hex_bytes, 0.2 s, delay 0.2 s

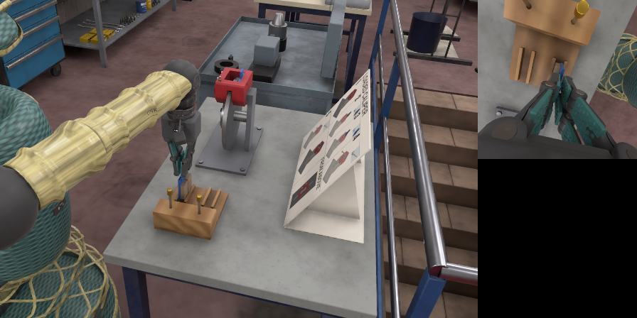R -108 648 880, 0 100 0, -97 0 24, 5. Camera 753, 3 58 82, 100 -5 0

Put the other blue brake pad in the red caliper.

7197DA5A57F97C0802FFE
